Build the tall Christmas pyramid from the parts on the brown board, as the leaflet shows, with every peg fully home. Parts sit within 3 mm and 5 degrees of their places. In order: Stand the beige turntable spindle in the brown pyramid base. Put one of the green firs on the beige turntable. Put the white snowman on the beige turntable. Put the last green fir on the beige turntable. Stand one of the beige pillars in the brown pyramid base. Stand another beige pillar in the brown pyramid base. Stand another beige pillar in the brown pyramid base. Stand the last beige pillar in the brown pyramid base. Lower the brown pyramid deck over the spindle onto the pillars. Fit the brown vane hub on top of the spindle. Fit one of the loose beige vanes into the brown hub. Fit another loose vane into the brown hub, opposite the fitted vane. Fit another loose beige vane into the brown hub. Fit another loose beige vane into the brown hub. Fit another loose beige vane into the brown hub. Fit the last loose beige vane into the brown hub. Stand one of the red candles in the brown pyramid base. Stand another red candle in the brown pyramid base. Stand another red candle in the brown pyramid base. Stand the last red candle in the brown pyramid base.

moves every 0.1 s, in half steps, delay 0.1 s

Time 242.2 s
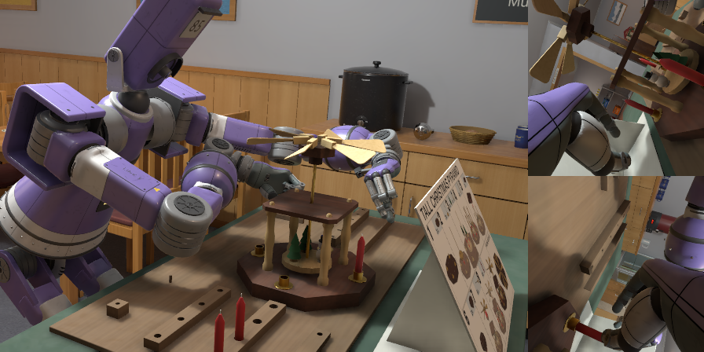C515 R525595542568539438565507576014t515526624i515567625m506544574r490540566e470588486 L572590525522575438555544572013t515473624i515434626m506456574r490460566e521574615

R436498448502438525500e408474362
R438498437500438525500e388454361
R437500427501440527500
R443498420500446525500
R448496416498450526500
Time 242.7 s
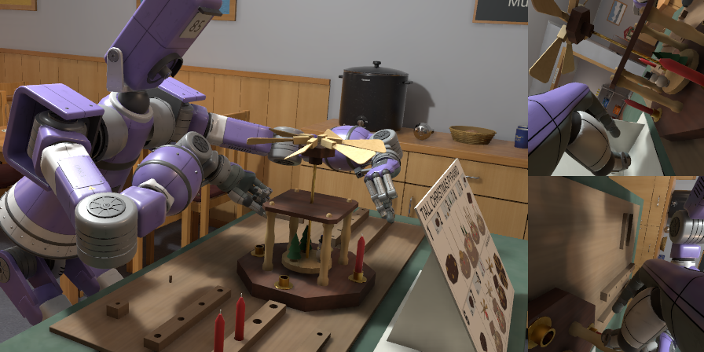C515 R508595529580556480514515598014t515527624i515567625m506544574r490540566e445580451 L572590524522575438555544572013t515473624i515434626m506456574r490460566e521574615

R453492408498454526500e383440443
R457492399500458525500e395464464
R457490388500462525500e410476478
R460490385500468523500e430482486
R465488381499476522500e444486492
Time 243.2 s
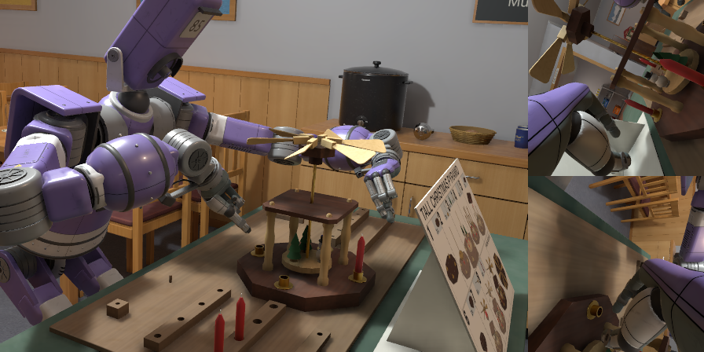C515 R495594505568573508473515595014t515527624i515567625m506544574r490540566e415567437 L572590524522575438555544572013t515473624i515434626m506456574r490460566e521574615

R471488379500484519500e461488497
R475488373502490518500e465488497
R480490376501498516500e474490498
R486488374503506514500e478490499
R492488374504512511500
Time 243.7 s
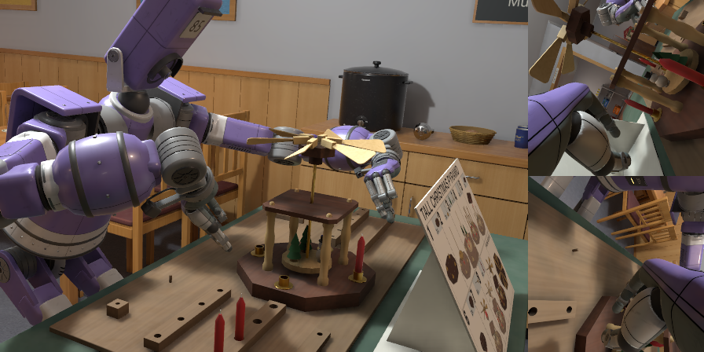C515 R488592474556582515461509592014t515527624i515567625m506544574r490540566e404564436 L572590524522575438555544572013t515473624i515434626m506456574r490460566e521574615

R499492375506518511500
R508496377506522511500
R518506388505520509500
R526516409505516507500
R528524442502510506500
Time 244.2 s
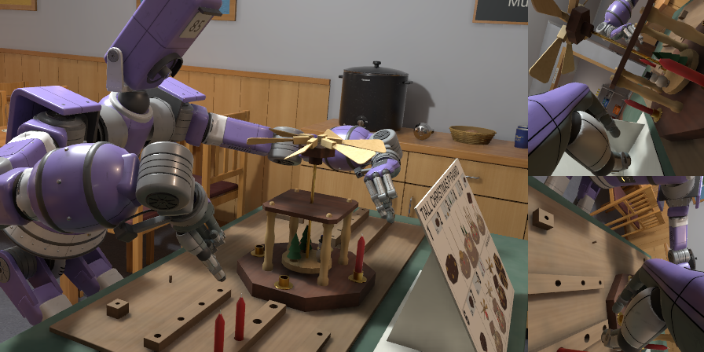C515 R489592444551585513475500597014t515527624i515567625m506544574r490540566e406564436 L572590524522575438554543572013t515473624i515434626m506456574r490460566e521574615

R527530469500504506500
R519524489
R509514497
Re499490498
hold
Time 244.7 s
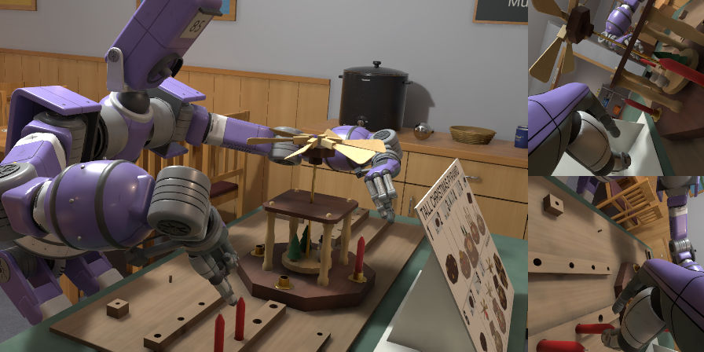C515 R494597439548587512477499597014t515527624i515567625m506544574r490540566e414566437 L572590524522575438554543572013t515473624i515434626m506456574r490460566e521574615

hold
R500500500500498500500
hold
R500500500500500500500
R503504501
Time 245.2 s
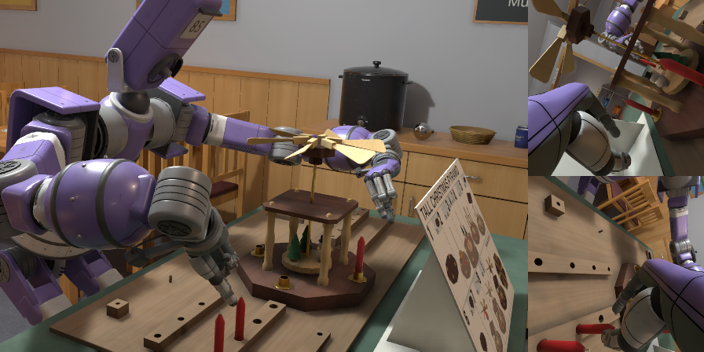C515 R494597439548587513476499597014t515527624i515567625m506544574r490540566e414564436 L572590524522575438555544572013t515473624i515434626m506456574r490460566e521574615

R508516504497500499500
R515526506
R516532505
R518532504
R514526504
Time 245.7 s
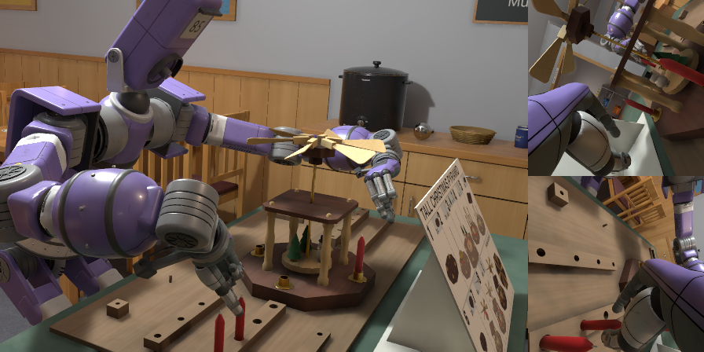C515 R497602439548587512476500597014t515527624i515567625m506544574r490540566e416566437 L572590524522575438554543572013t515473624i515434626m506456574r490460566e521574615

R509518501
hold
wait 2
Rt500504500i500496500
hold
Rt500504500
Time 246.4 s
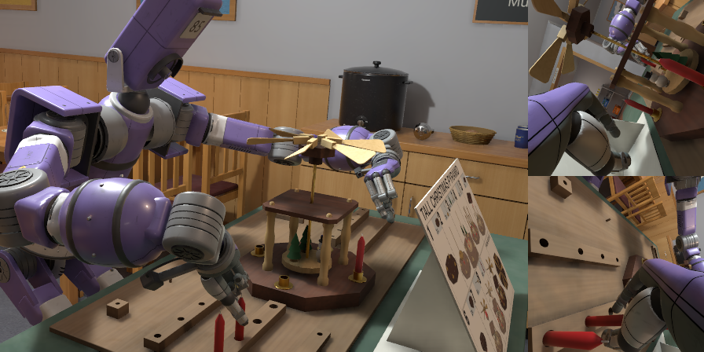C515 R498605440548587512476500597013t515527624i515567625m506544574r490540566e418568437 L572590525522575438555543572013t515473624i515434626m506456574r490460566e521574615

Rt500504500i500496500
Ri500496500
Rt500504500
Rt500504500i501496500
Rt500504500i501496500
